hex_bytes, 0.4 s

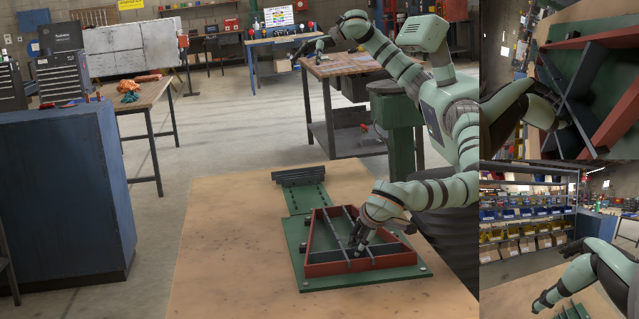R 187 214 1968, -57 67 -48, -71 -10 69, 81, tips 13 -10 103, 18 89 104, 3 90 105. L 203 611 1346, -42 90 5, -1 5 -100, 15, tips 13 -26 105, 18 -53 105, 4 -53 105. Base. Camera 646, -3 25 97, 99 13 0

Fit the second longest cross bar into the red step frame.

80080080080080080000080080080080080080080080080073D761678800800800CEA800800800800800800800800800800800800
